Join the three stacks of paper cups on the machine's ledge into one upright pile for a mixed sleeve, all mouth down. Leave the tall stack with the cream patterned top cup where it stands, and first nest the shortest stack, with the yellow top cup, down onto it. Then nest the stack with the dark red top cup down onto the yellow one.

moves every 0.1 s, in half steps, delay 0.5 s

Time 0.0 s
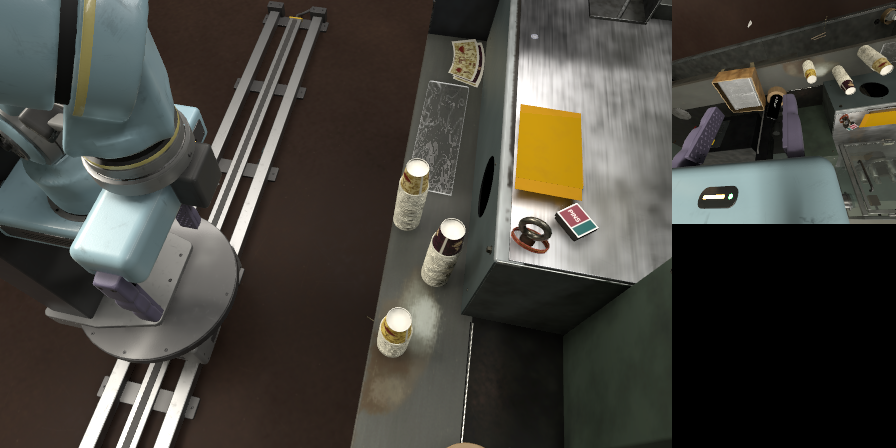C560 R469590301500600500521500598072e410538358

hold
R506514500507506497500
R514536498519514494500
R523560497531522492500
R529574497539530490500
R533580497544534491500
R533582497546538492500
R533580495545542494500
R534582495544544497500
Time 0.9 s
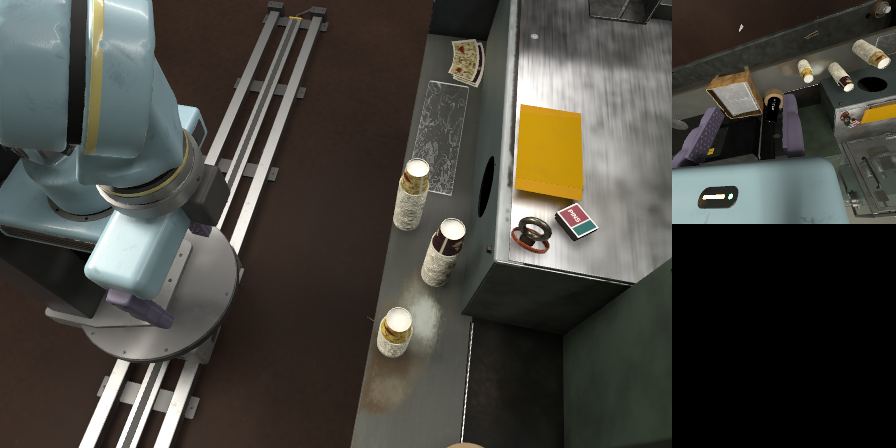C560 R471595300504600509528490596072e412539356

R535580496542544498500
R535580496543546500500
R534580495542550502500
R536582492543550504500
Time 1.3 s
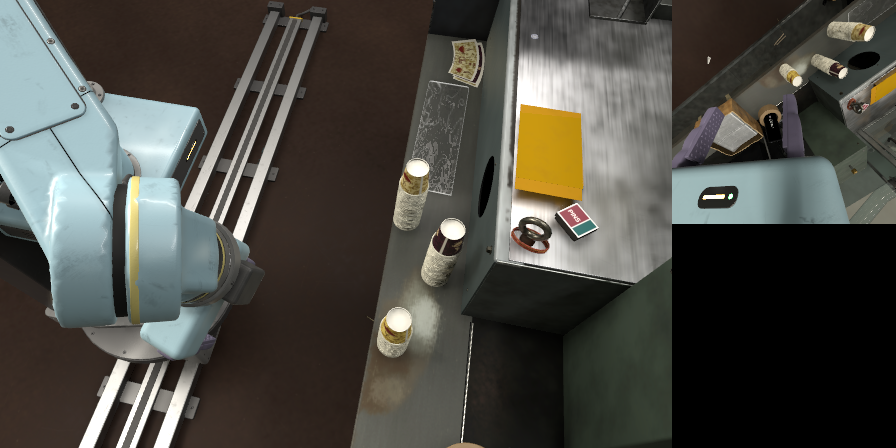C560 R478612300516591538549459577072e421544345

R534580495544552506500
R536580492542552509500
R534578493541554509500
R536582492541556511500
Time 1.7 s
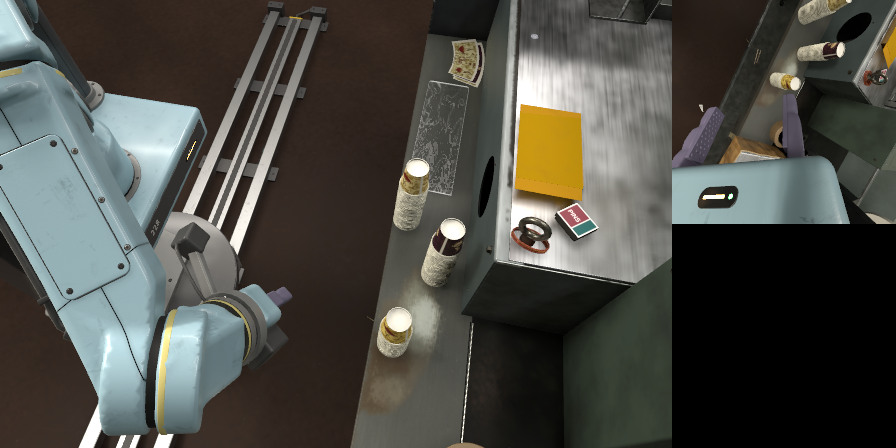C560 R486630299533575558569439540072e430553333

R536582492539554512500e548556480
R536584492540556514500
R534582493538556515500
R534582493537558515500
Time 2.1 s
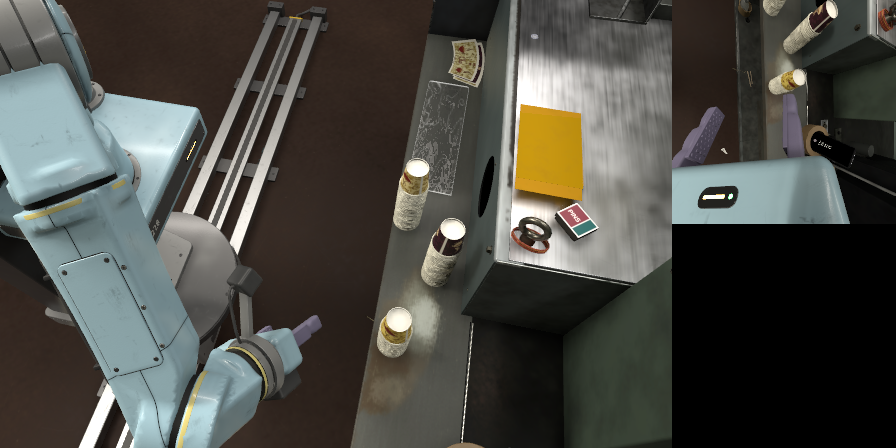C560 R493647297553557562578438490072e438564323

R534584493537560517500
R534584493537558517500
R532582493535556516500
R527574498530552516500
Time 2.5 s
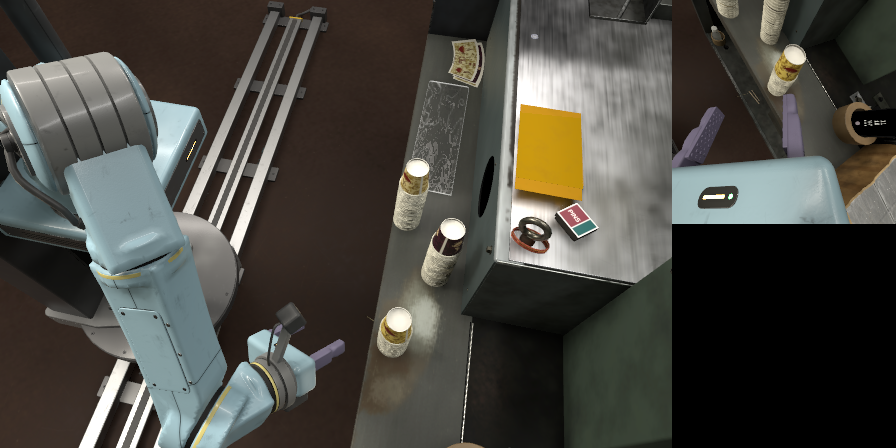C560 R501665296572546552569456442072e448576318

R522562500522540512500
R518546501509520507500
R513528501503508503500
R507512501
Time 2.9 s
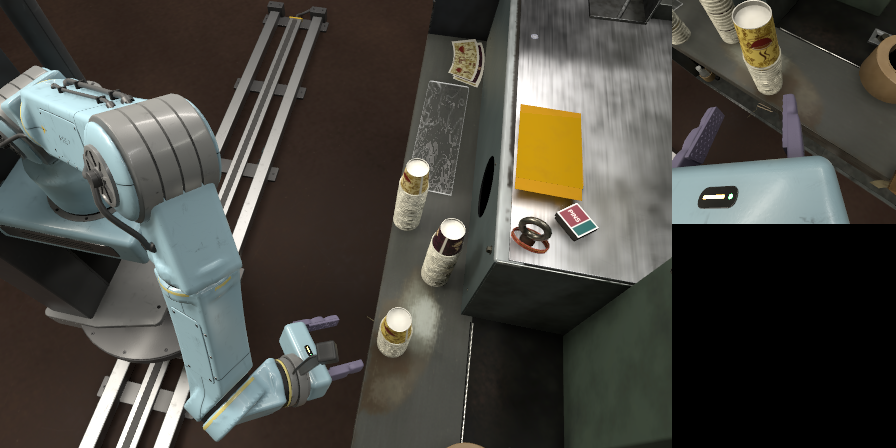C560 R508683294585544530540485410072e459589318

hold
hold
R507502517
R515504531
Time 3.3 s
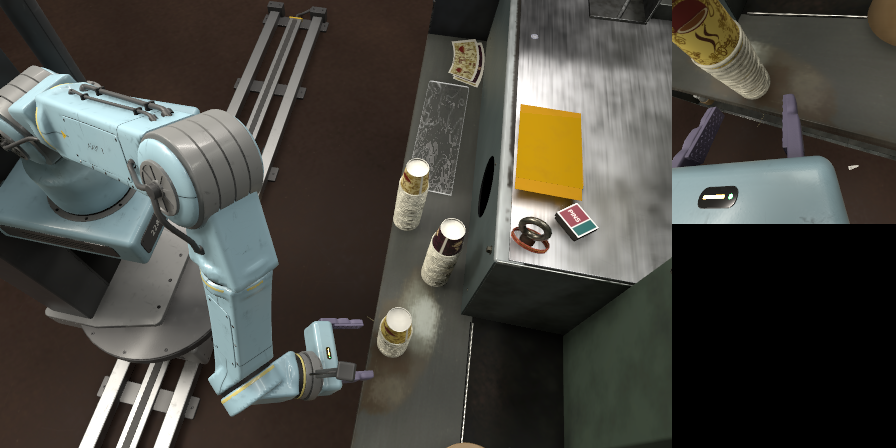C560 R513696294587547515518500402072e467598322

R530510531
R541516520
R544518512
R542512509
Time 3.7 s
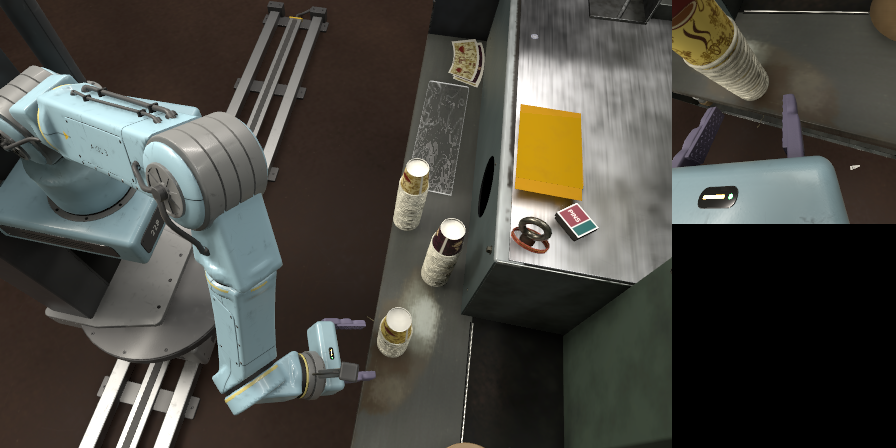C560 R513696294587547515517500401072e467599322

R533508506
R525506509500500500477e513512516
R513504510e511508515
R503500507
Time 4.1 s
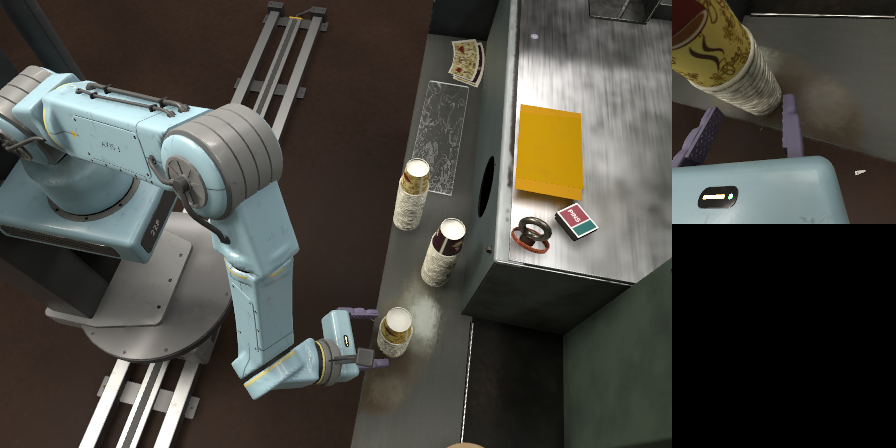C560 R520699299587547515517500401072e471601326

hold
R501500502499500498493
hold
R500500500500500500500
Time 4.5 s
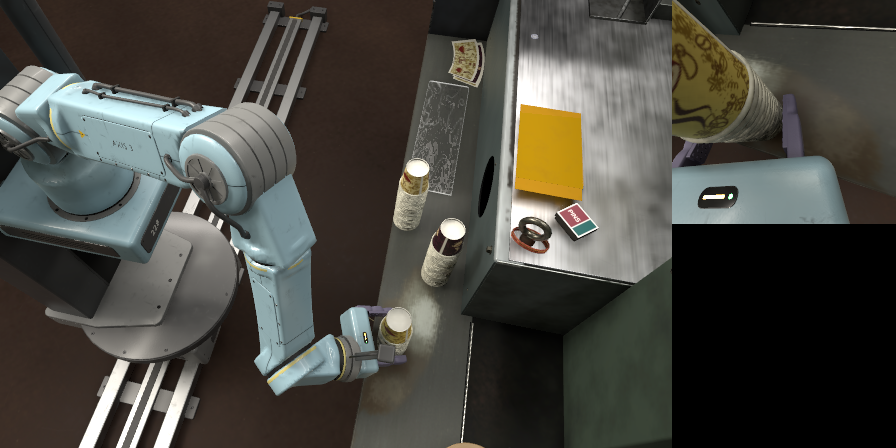C560 R527701301587547515517501401067e474604329

hold
hold
hold
R499478503
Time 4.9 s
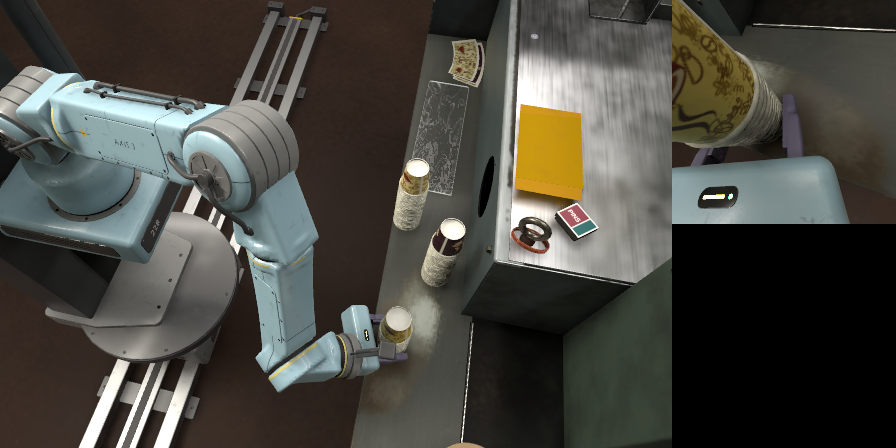C560 R527701302587547515517500401052e474604331

R497454508
R492430518
R488418529500502500500
R482412546500506500500
R479418560500506500500
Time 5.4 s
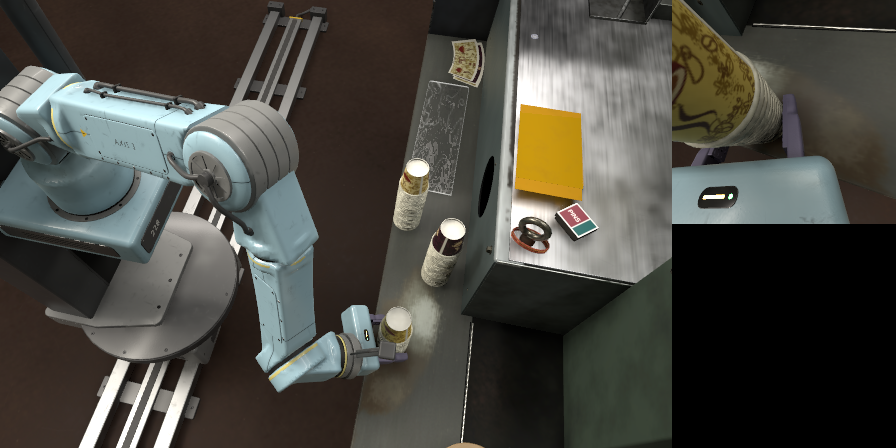C560 R527700302587547515517500401052e474604331

R479426571500506500500
R478430578500508500500
R479438586500508500500
R483446589500508500500
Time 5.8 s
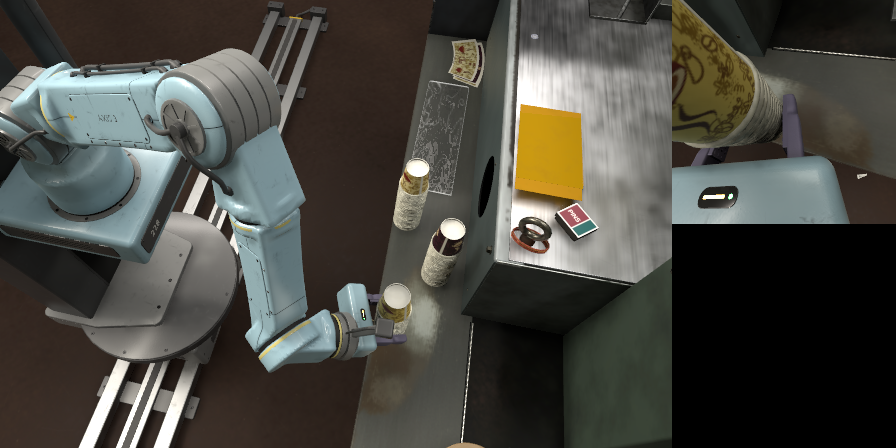C560 R525685307587547514516500401052e471591335

R487452594500506500500
R491458599500506500500
R499464598500508500500
R504466600500508500500
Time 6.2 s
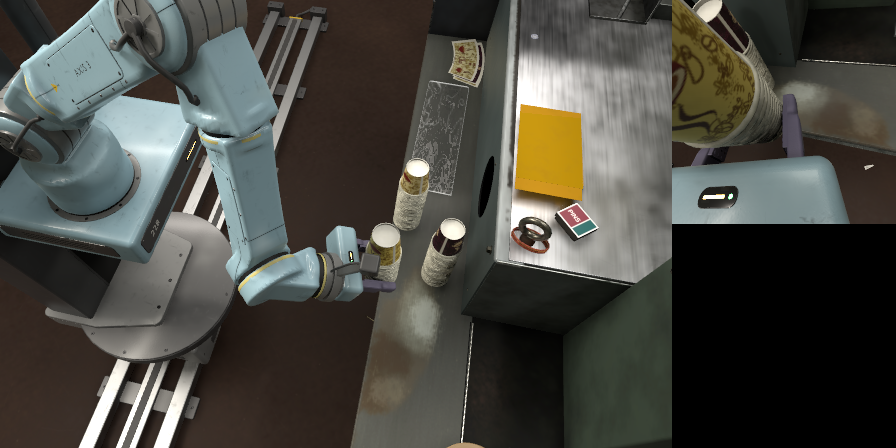C560 R520669323588547509510500401052e464573349

R511472595500506500500
R514480583500506500500
R517486567500506500500
R516490550
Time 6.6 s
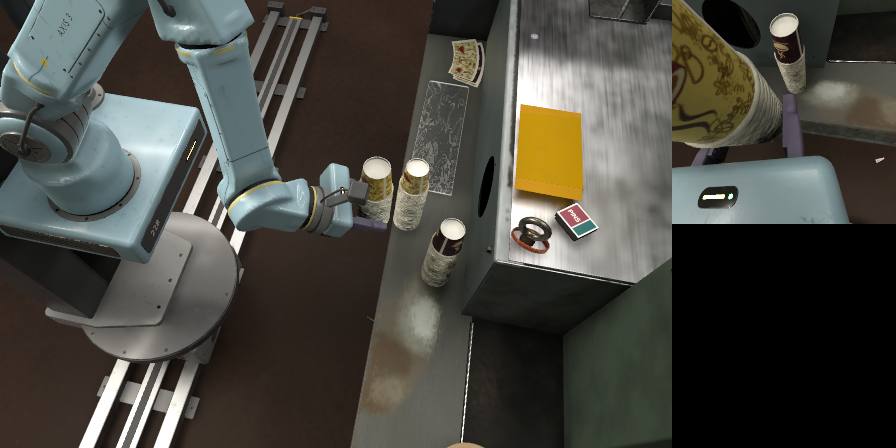C560 R517659343588547505505500400052e456561366

R511494526
R504498509
R500500500500500500500
hold
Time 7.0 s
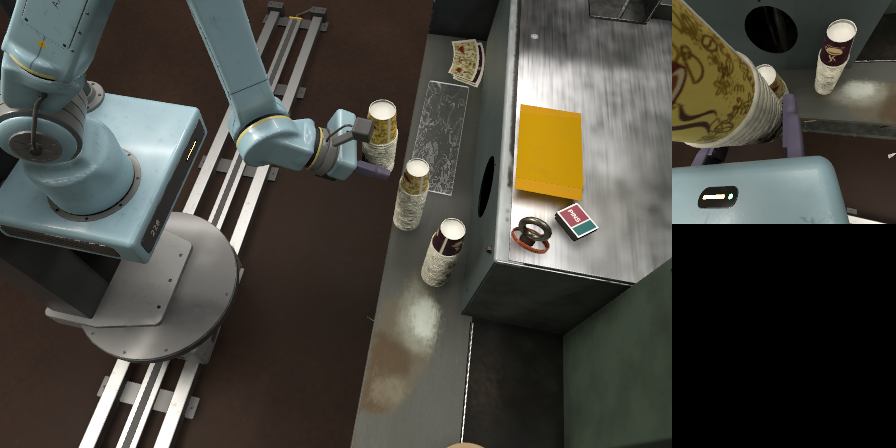C560 R520653363588547500500500400052e450555382

hold
R500500500
R513502495
R533504486
R550506480
R554506480
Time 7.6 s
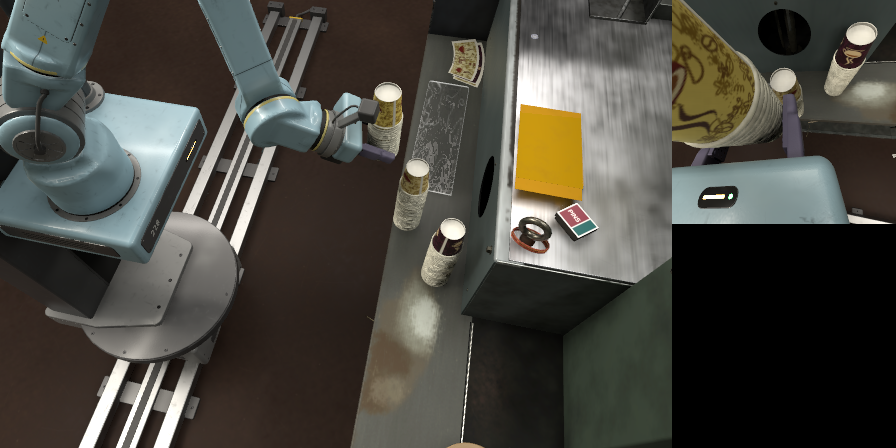C560 R522652368588547499499500400052e448554387

R546508481
R533510486
R522512491
R509516496
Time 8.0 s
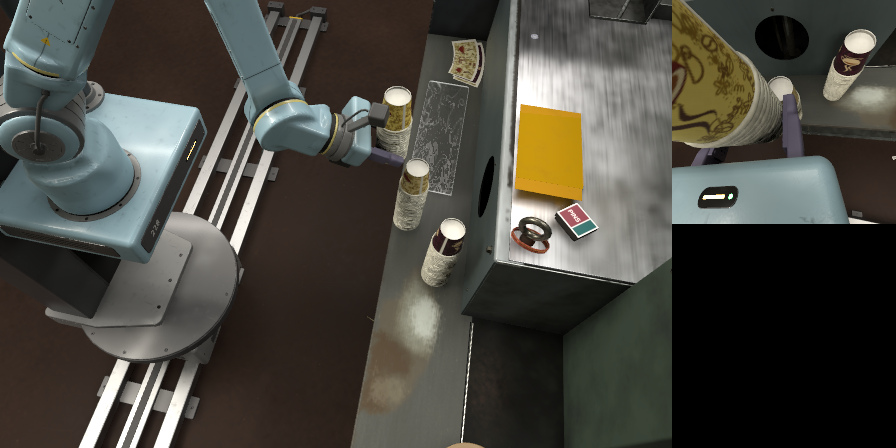C560 R526653366588547499499500400052e450556386

R502524499
R500532500
R500536500
R500534500
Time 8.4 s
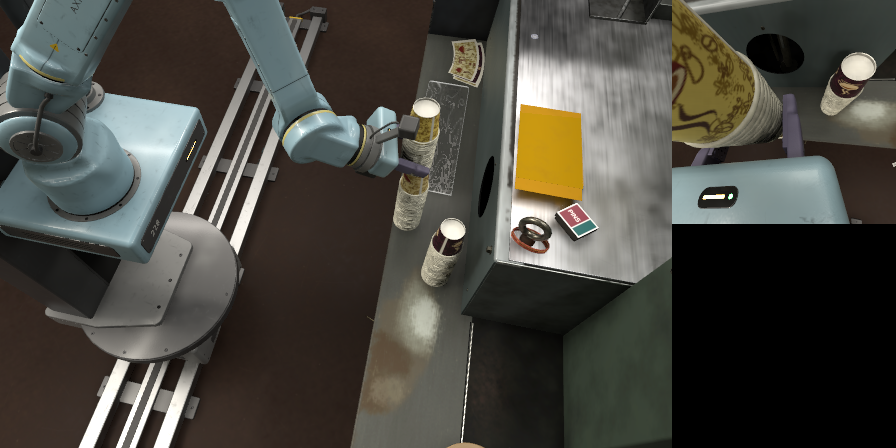C560 R535655362588547499499500400052e455560384

R500532500
R500528500
R500520500
R500516500
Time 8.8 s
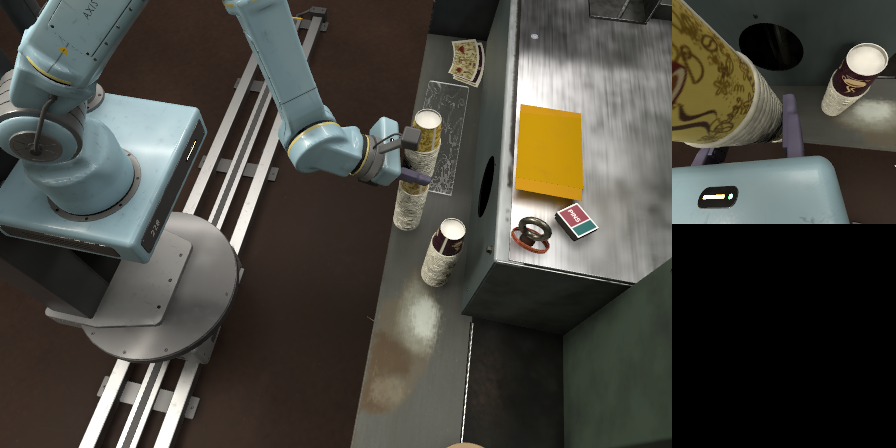C560 R536661362588547499499500400052e460564384

R500516500
hold
hold
hold
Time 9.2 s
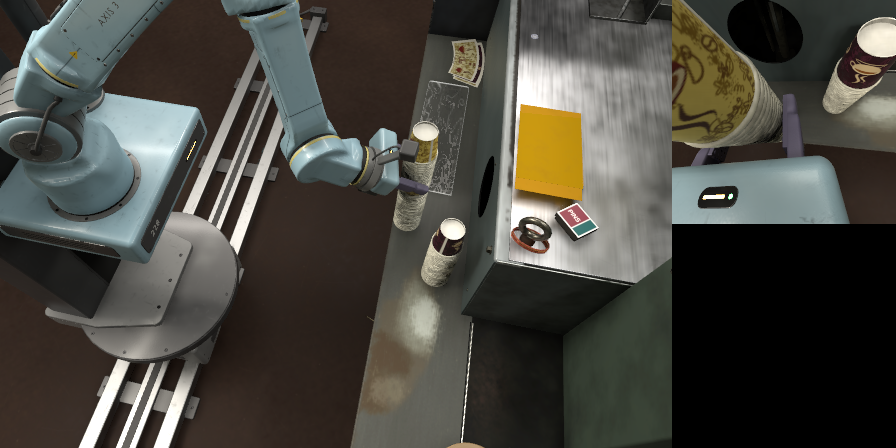C560 R536667362589547499499501400052e464569385

R500506500497500503520
R499502498
R497498493
R493496488
R494498490
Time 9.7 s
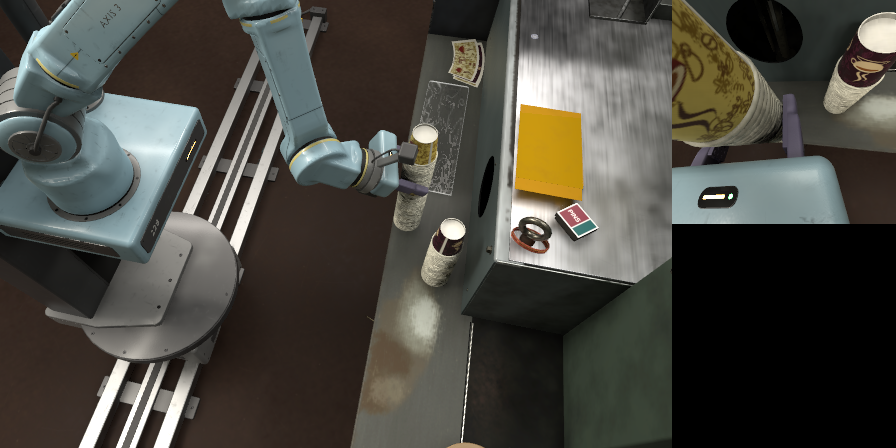C560 R536667362589546500499501400052e465570385

hold
hold
hold
R474500500
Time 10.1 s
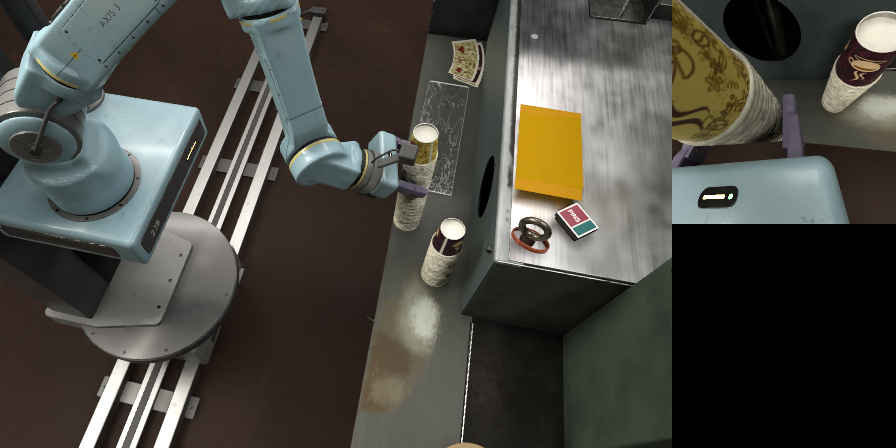C560 R536668361588547499499500400072e465570384

R448502500
R425506492
R423514480500502500500
R442532454500504500500
R479552433500506500500
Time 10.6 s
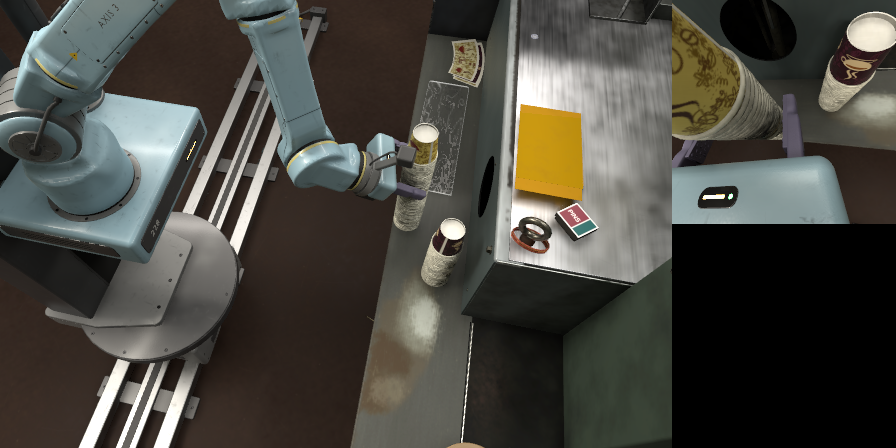C560 R535667360588547499499500400072e465569384

R509564423500506500500
R524562427500506500500
R534558434500506500500
R534550447
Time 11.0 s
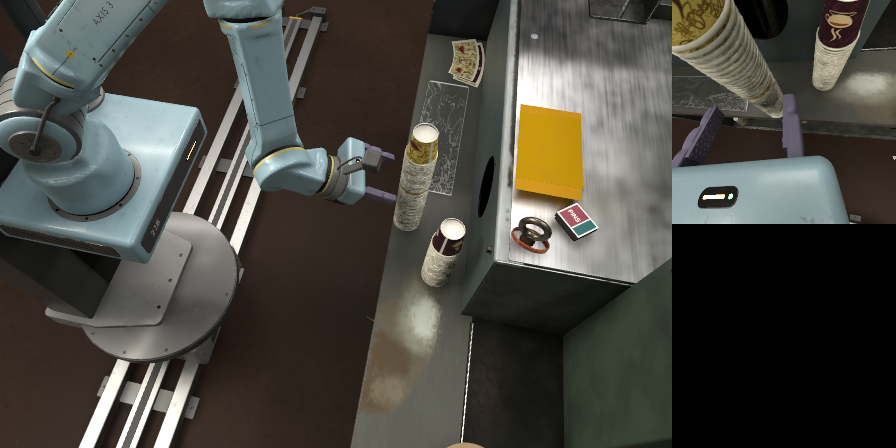C560 R521669358588547498498500400072e463568382

R529540460500504500500
R521528472
R512516487
R504506494
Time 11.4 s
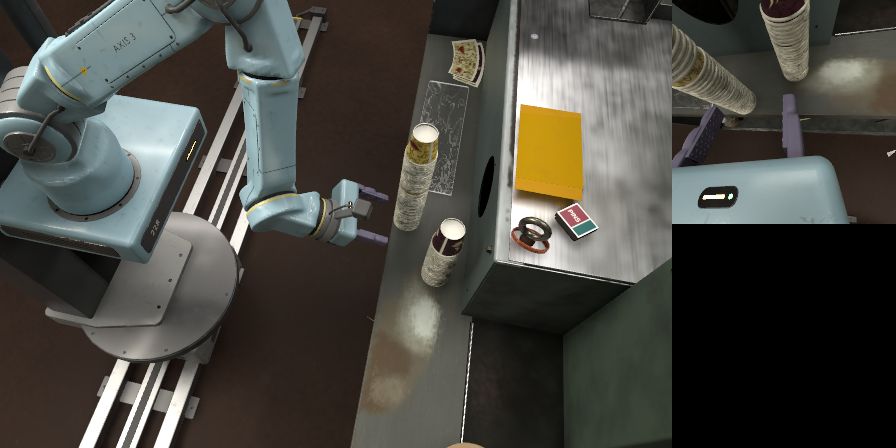C560 R521681343588547495494500400072e473580373

hold
hold
R517512499
R538526497
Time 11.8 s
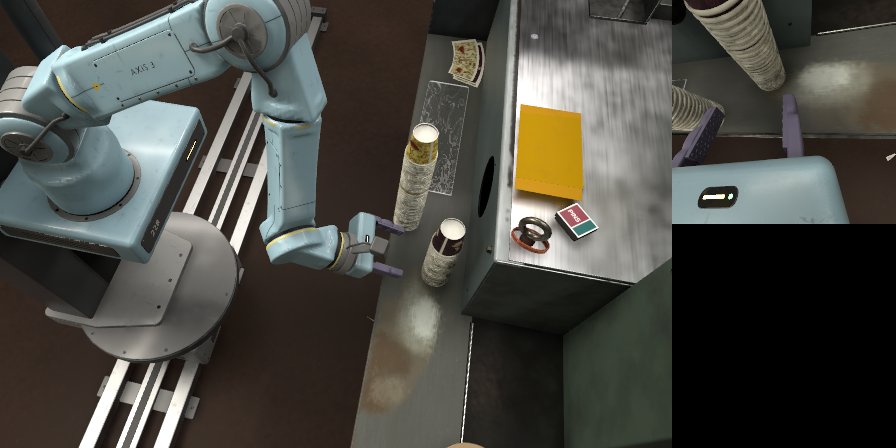C560 R527690334588547492491500400072e479590367

R550534497
R555532497
R552526496
R548520496
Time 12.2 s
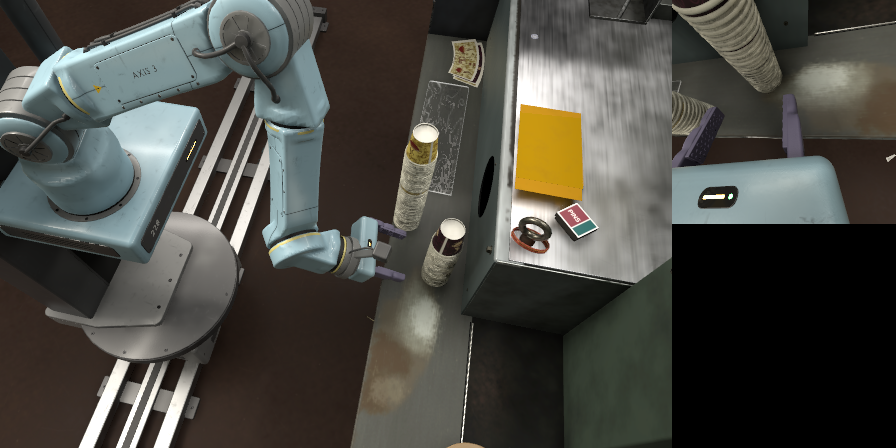C560 R528691333588547492491500400072e479591367

R538514497
R531510502500500500477
R518504506
R507502508
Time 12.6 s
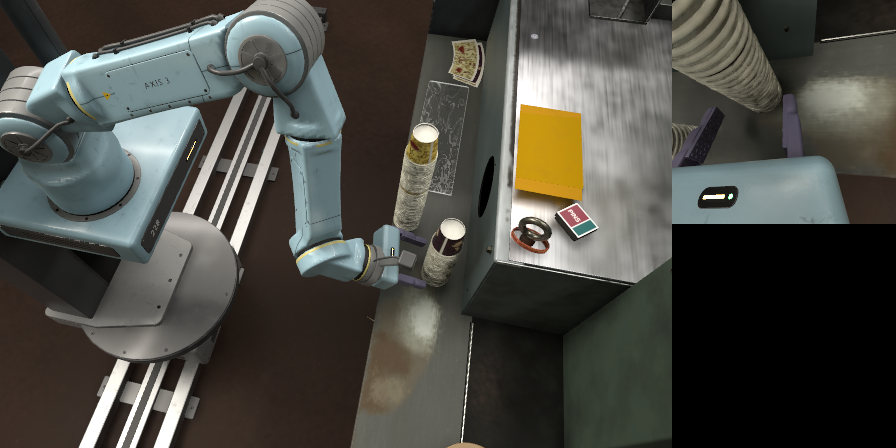C560 R539698333588547492491500400072e482598366

R500500506
R499500503500500500493
hold
hold
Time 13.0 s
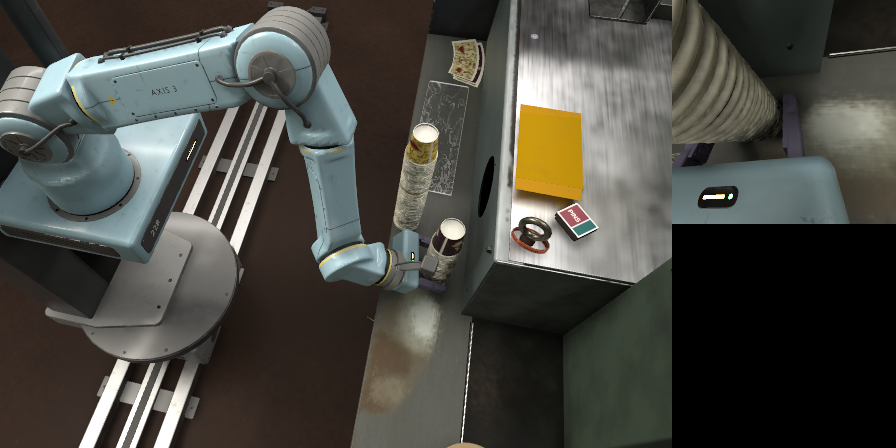C560 R547700332588547492491500400064e484603366

R497480499500500500505
R496456500
R492430501500498500500
R488416503500494500500
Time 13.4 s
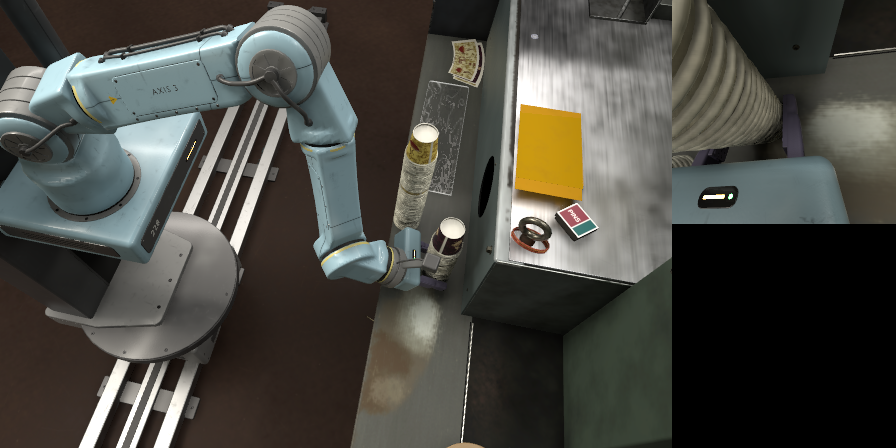C560 R547701333588547492491500400051e484603367

R480404504500490500500
R473402509500486500500
R469400515500484500500
R465404521500484500500
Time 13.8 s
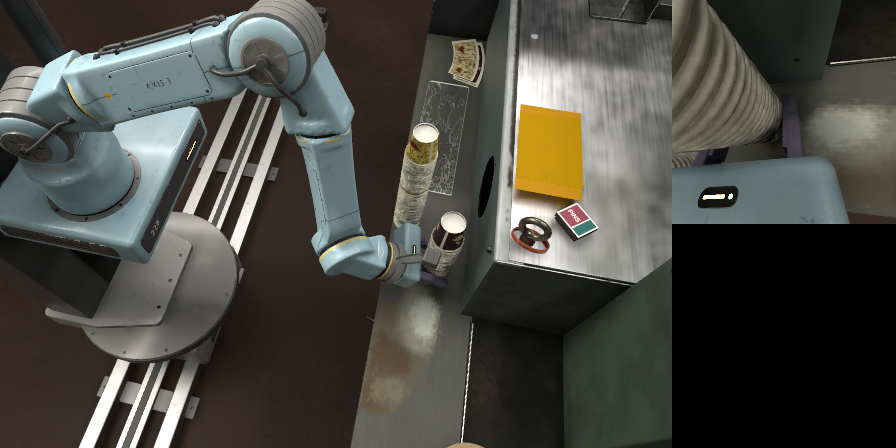C560 R546694333588547492491500400051e483599367

R462408524502484499500
R458408530502484499500
R456412535501484502500
R455414544500484500500
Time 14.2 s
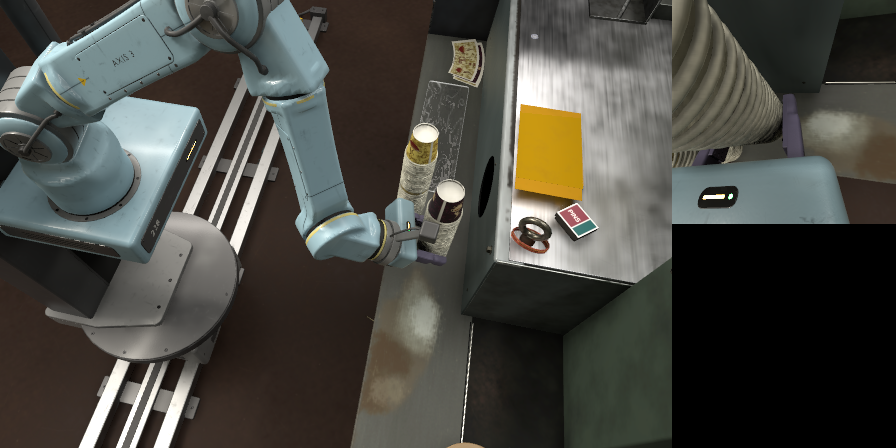C560 R541674335588547499500500400051e473581366

R458420552500484500500
R462426561500484500500
R470436569500486500500
R482452568503488501500
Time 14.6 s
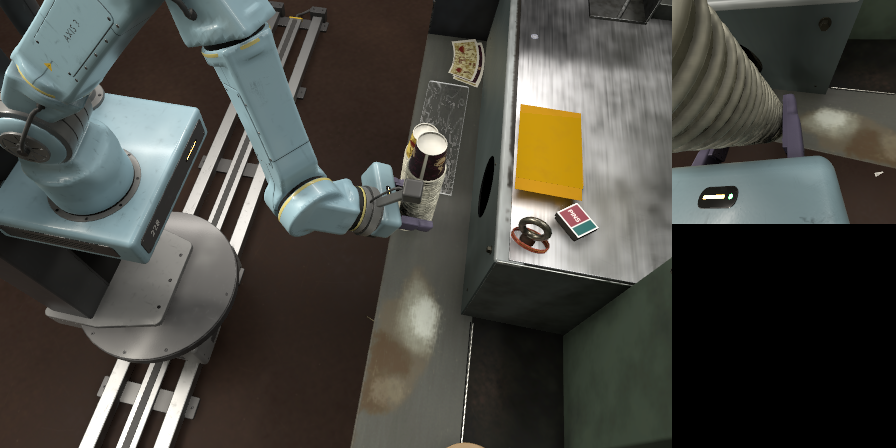C560 R533654340588547510511500401051e458563365

R496468560501490502500
R503480549500490500500
R505490528
hold
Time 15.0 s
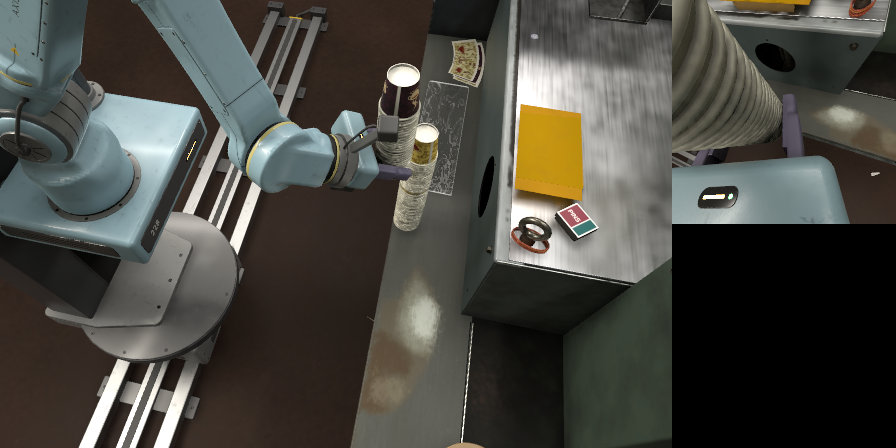C560 R524637352586547520523499403051e441549368

R500500500
hold
R504500498
R523502499
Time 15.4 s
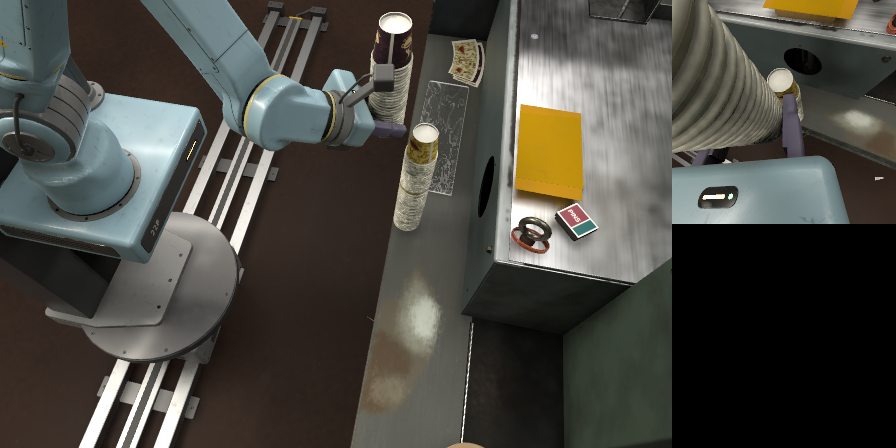C560 R523630364584547526530500405051e432544372

R546506496
R557508496
R555506497
R543508500
R530512499
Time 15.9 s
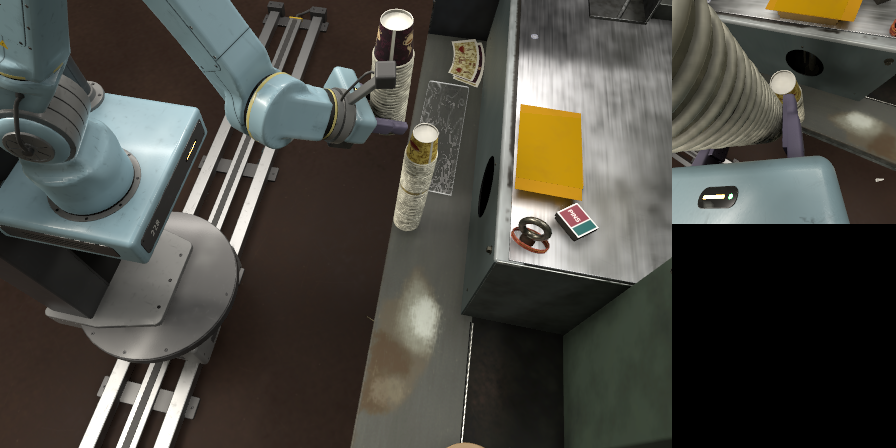C560 R524630364584547526530500405051e432544372

R514514498
R506518500
R502528499
R500534500
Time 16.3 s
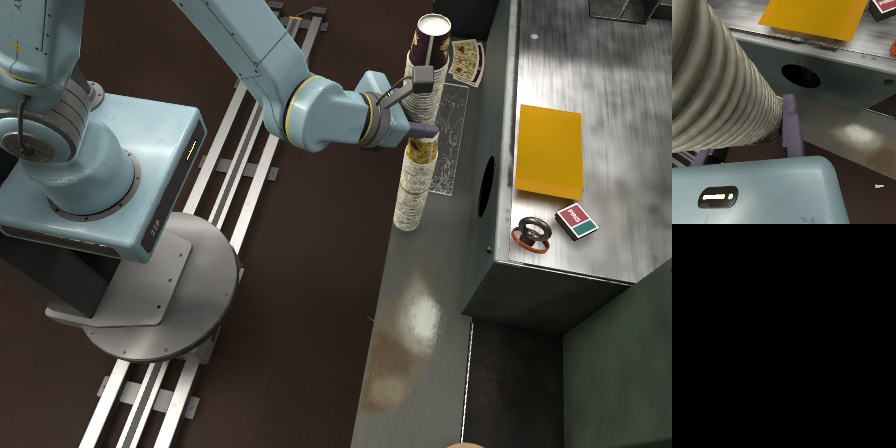C560 R535632364584547527530500405051e440548372

R500536500
R498534501
R500530500
R500524500
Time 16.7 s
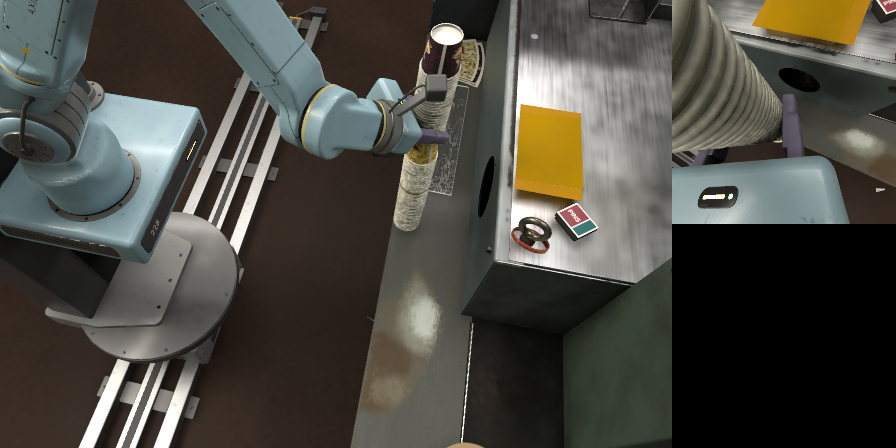C560 R538635364584547527530500405051e444551372

R500518500
R497514499
R500514500
hold
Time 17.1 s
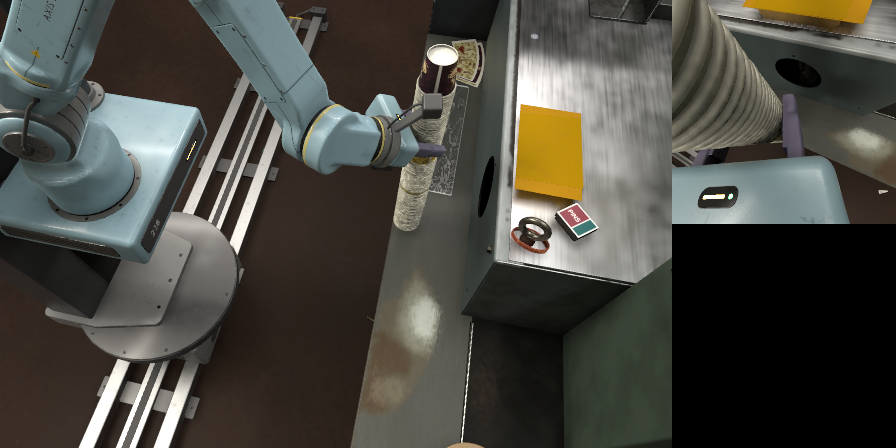C560 R538642363584547526530500405051e449555372

hold
hold
R500506500496500502521
R499502498
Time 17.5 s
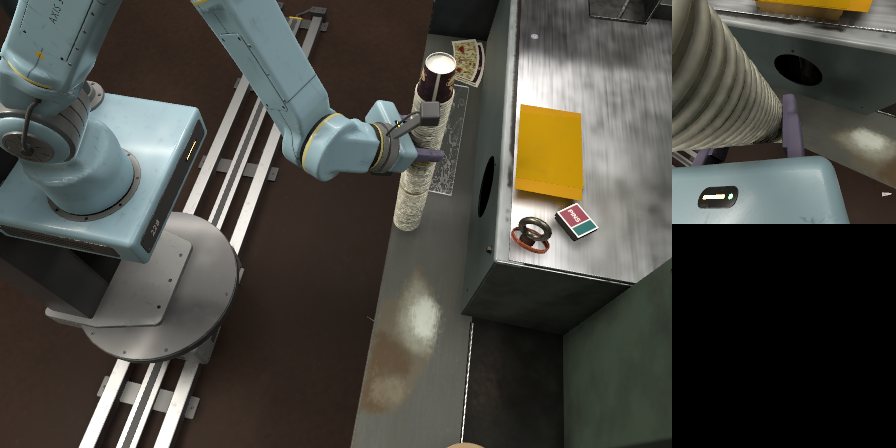C560 R538645363585546527530501405051e452556372

R499498492
R494496485
R478498483500500500500
R458498483
R435494479
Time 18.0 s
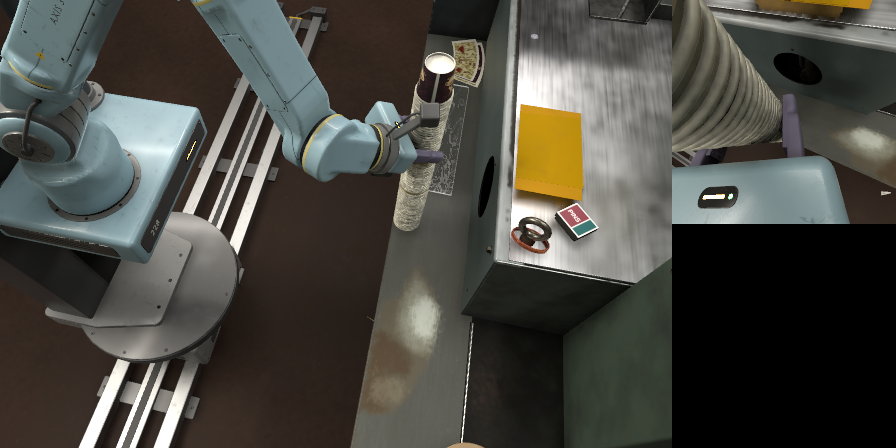C560 R538646363584547526530500405057e452556372

R420492474
R416486474
R420482474
R431480481
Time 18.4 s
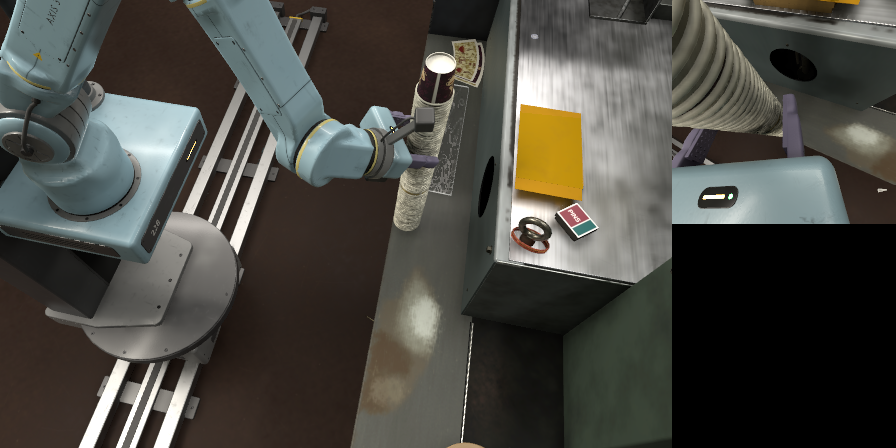C560 R535645360584547526530500405072e451556371

R448484484
R472492490
hold
R500500500
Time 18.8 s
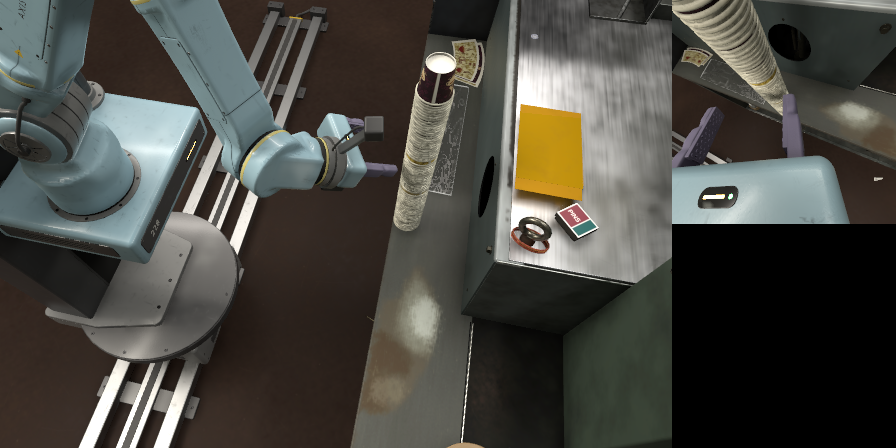C560 R518643355584547526530500405072e443550367

hold
hold
hold
hold
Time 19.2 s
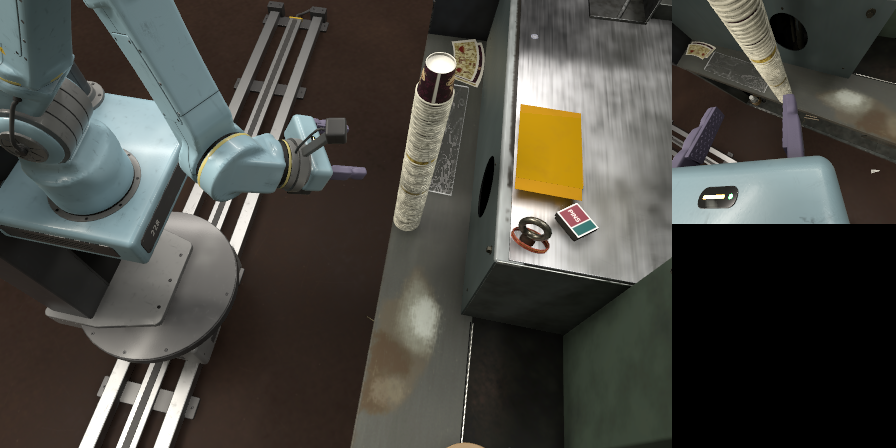C560 R509640352584547526530500405072e435546365

hold
hold
hold
hold
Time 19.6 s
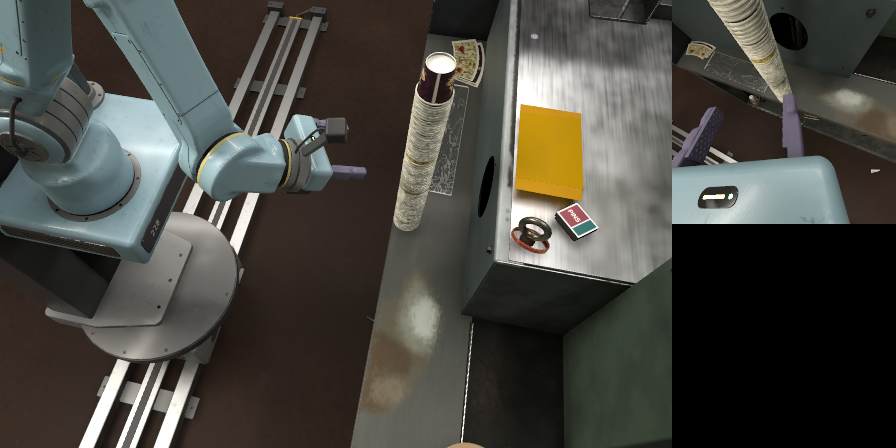C560 R509640352584547526530500405072e435546365

hold
hold
hold
hold
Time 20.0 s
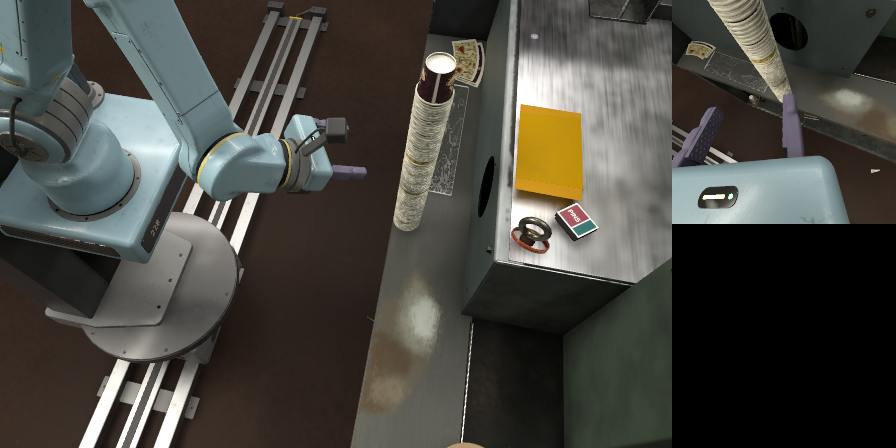C560 R509640352584547526530500405072e435546365

done
